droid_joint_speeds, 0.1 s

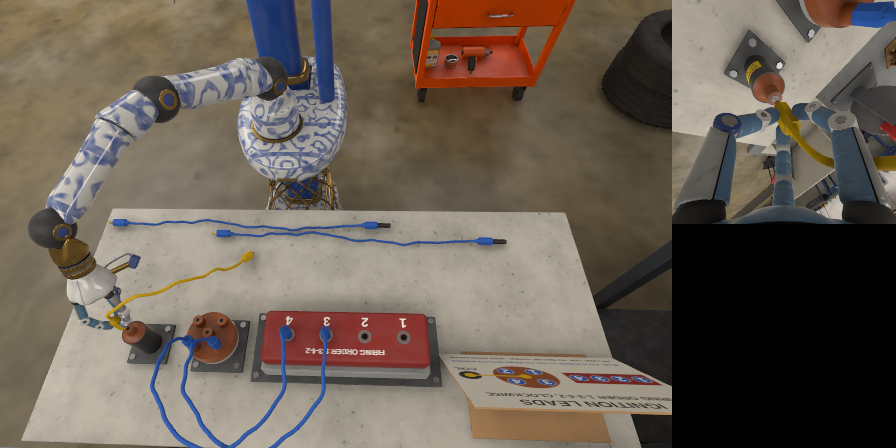R joints 39 59 24 47 -4 59 -39, 700 -283 183, 39 12 -91, 90 16 40, 16, tips 0 -14 145, 18 8 146, -13 6 145. Torso joints 548. Base. Camera 960 234 1014, -52 -4 -85, -2 100 -3

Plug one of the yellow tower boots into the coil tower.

[0.02, -0.03, 0.01, 0.06, 0.00, -0.03, -0.01, 0.99, 0.000, 0.000, 0.000, 0.000, 0.000, 0.000, 0.000, 0.000, 0.000, 0.000, 0.000, 0.000, 0.00]
